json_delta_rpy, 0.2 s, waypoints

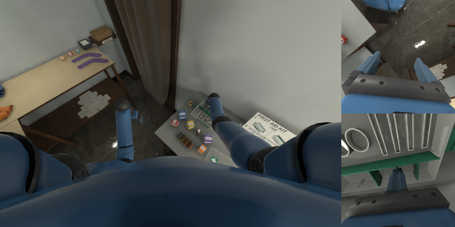R 605 -367 39, 14 -15 -98, 72 70 0, 2. L 435 247 196, 4 1 -100, 0 100 1, 94. Base. Camera 95 -2 938, 47 -1 -88, -3 -100 0

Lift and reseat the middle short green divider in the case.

{"right": {"position": {"x": 0.3, "y": 0.0, "z": 7.2}, "grip": 0.00}, "left": {"position": {"x": -0.1, "y": -0.1, "z": 0.1}}, "base": {"forward": -0.1, "left": 0.1, "turn_left": 0.0}}
